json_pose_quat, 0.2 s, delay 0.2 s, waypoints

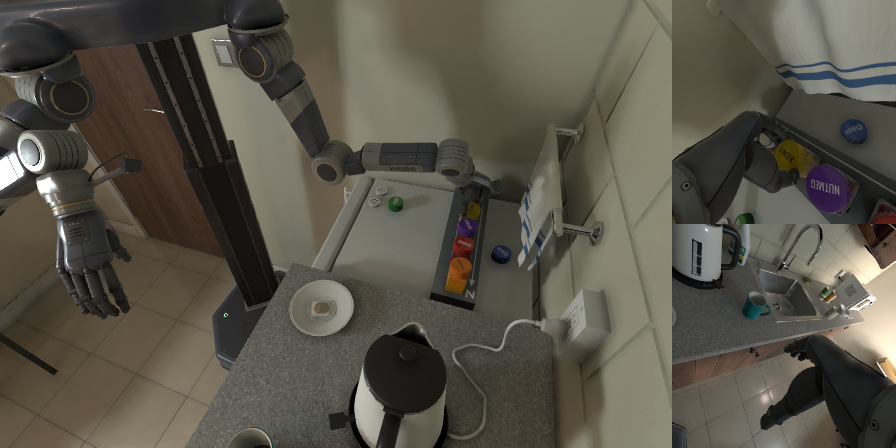R 425 -158 302, 0 0 -100, 100 0 0, 96, tips 15 -12 123, 21 106 124, 4 106 125, -13 107 122, -28 104 102. L 346 645 121, 0 0 -100, 34 -94 0, 40, tips 15 -17 124, 24 -72 125, 6 -71 125, -10 -40 58, -21 -40 53. Base. Camera 910 113 791, -68 18 -71, 32 94 -7
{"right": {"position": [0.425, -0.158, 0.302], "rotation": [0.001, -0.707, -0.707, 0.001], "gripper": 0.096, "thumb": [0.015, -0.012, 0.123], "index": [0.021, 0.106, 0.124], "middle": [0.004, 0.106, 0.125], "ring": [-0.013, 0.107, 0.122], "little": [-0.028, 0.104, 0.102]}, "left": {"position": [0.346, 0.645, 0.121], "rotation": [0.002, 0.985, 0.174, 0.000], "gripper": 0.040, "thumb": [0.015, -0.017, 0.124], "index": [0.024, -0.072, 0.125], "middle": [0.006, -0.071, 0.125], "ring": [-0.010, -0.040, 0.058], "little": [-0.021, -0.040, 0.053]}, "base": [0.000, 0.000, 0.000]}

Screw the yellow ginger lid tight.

{"right": {"rotation": [0.001, -0.707, -0.707, 0.000]}, "left": {"position": [0.346, 0.645, 0.120], "rotation": [0.002, 0.974, -0.229, -0.002], "gripper": 0.025, "thumb": [0.016, -0.034, 0.121], "index": [0.023, -0.062, 0.123], "middle": [0.006, -0.060, 0.122], "ring": [-0.010, -0.041, 0.057], "little": [-0.021, -0.041, 0.051]}, "base": [0.000, 0.000, -0.001]}
